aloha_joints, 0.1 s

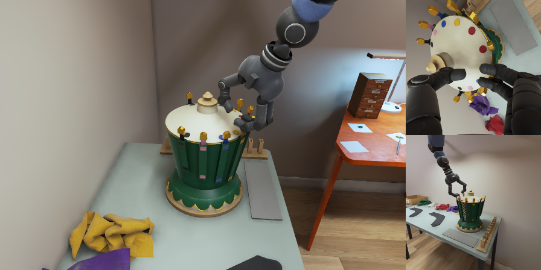R joints 126 9 -116 122 -67 -5 25, 678 60 301, 45 -4 -89, -89 8 -46, 24, tips 0 -26 159, 15 21 158, -15 21 158. Torso joints 718. Base. Camera 371 604 619, 51 -69 -52, -79 -61 3
[2.196, 0.162, -2.021, 2.136, -1.166, -0.082, 0.429, 0.16, 0.000, -0.026, 0.159, 0.015, 0.021, 0.158, -0.015, 0.021, 0.158, 0.718, 0.000, 0.000, 0.000]

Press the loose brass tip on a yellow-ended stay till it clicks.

[2.181, 0.154, -2.034, 2.134, -1.164, -0.110, 0.432, 0.18, 0.000, -0.025, 0.159, 0.015, 0.024, 0.160, -0.015, 0.025, 0.161, 0.718, 0.000, 0.000, 0.000]
